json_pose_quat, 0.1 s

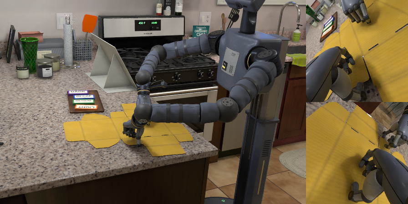R 508 -21 -3, 1 0 -100, 17 99 0, 24, tips 15 20 105, 17 74 106, 6 43 73, -10 40 65, -21 39 58. L 617 169 5, 1 -10 -100, -1 100 -10, 30, tips 16 -15 108, 16 -76 107, 6 -44 75, -10 -40 66, -22 -39 60. Base. Camera 1048 1561 735, -32 -88 -35, -95 32 6
{"right": {"position": [0.508, -0.021, -0.003], "rotation": [0.006, 0.086, 0.996, 0.001], "gripper": 0.024, "thumb": [0.015, 0.020, 0.105], "index": [0.017, 0.074, 0.106], "middle": [0.006, 0.043, 0.073], "ring": [-0.010, 0.040, 0.065], "little": [-0.021, 0.039, 0.058]}, "left": {"position": [0.617, 0.169, 0.005], "rotation": [0.004, -0.004, 0.999, -0.049], "gripper": 0.030, "thumb": [0.016, -0.015, 0.108], "index": [0.016, -0.076, 0.107], "middle": [0.006, -0.044, 0.075], "ring": [-0.010, -0.040, 0.066], "little": [-0.022, -0.039, 0.060]}, "base": [0.000, 0.000, 0.000]}

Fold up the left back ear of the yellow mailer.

{"right": {"position": [0.508, -0.024, -0.015], "rotation": [0.001, 0.085, 0.996, 0.004], "gripper": 0.026, "thumb": [0.016, 0.018, 0.106], "index": [0.017, 0.075, 0.107], "ring": [-0.010, 0.040, 0.064], "little": [-0.021, 0.040, 0.058]}, "left": {"position": [0.618, 0.157, 0.029], "rotation": [0.003, -0.002, 0.999, -0.052], "gripper": 0.026, "thumb": [0.017, -0.019, 0.106], "little": [-0.021, -0.039, 0.060]}}
